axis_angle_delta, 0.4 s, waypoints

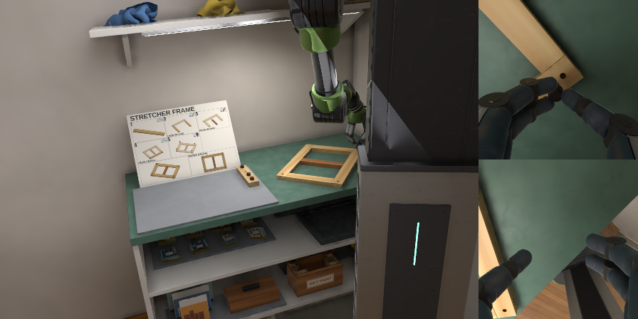R 465 9 87, -2 -7 -100, -27 -96 7, 55, tips 0 -36 145, 12 36 147, -12 36 147. L 650 75 61, -1 0 -100, 48 -88 0, 5, tips 0 12 145, 12 -10 146, -12 -11 146. Base. Camera -980 188 662, 90 22 -38, 21 -97 -9

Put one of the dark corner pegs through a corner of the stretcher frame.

right position: 0.0 0.1 0.0; rotation: -1.00 0.07 -0.03 0.1; gripper: 5.5; thumb: 0.0 0.0 0.0; index: 0.0 0.0 0.0; middle: 0.0 0.0 0.0
left position: 0.3 -0.5 -0.3; rotation: -0.53 -0.85 0.05 0.5; gripper: 0.0; thumb: 0.0 -0.4 -0.2; index: 0.0 0.3 -0.1; middle: 0.0 0.4 -0.2
base: 0.0 0.0 0.0
